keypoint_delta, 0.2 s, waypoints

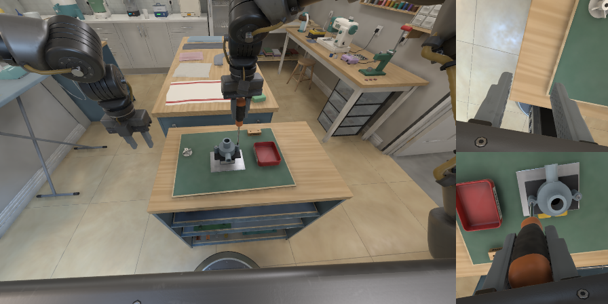R 39 303 420, 0 100 -1, -98 0 -19, 29. L -289 374 351, 0 100 0, 100 0 10, 43. Base. Head -2 50. Camera 568, 0 76 65, 100 0 0

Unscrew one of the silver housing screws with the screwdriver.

R500504500465500504532500495 L500500501501500501501500500 B500500500 E497499
